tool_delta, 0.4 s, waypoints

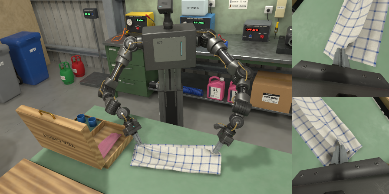R -133 1006 1106, 40 77 -50, -62 -17 -76, 2. L 302 1007 999, -55 80 -23, 4 29 95, 2. Base. Camera 1102, -5 52 85, 100 9 0

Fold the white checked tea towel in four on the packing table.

R501499499500500500498 L500500500500500500498 B500500500
